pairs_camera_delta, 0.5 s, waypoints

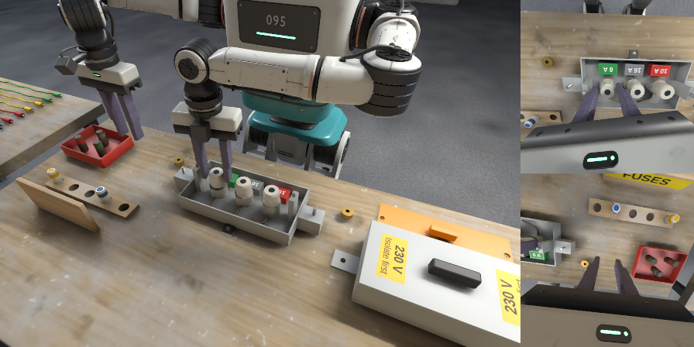R -313 -101 695, 2 73 68, -91 -26 31, 36. L -100 0 660, 2 73 68, 97 15 -19, 44. Base. Camera 521, -2 -73 -68

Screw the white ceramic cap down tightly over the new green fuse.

L: position x=+0 y=+0 z=+0 rotation rx=+0.2 ry=+8.4 rz=+7.8 grip=-43 | base forward=+0 left=+0 turn_left=+0.0
